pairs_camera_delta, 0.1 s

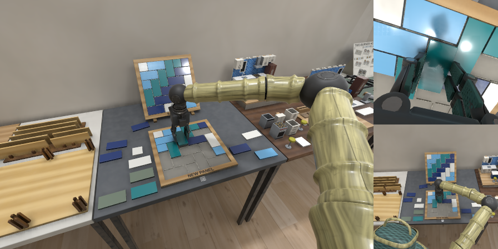R -31 54 845, 1 78 63, 95 -20 25, 47. Base. Camera 624, 0 -78 -63

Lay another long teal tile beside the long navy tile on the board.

position x=+0 y=+1 z=+1 rotation rx=+0.0 ry=-0.1 rz=-0.1 grip=-10
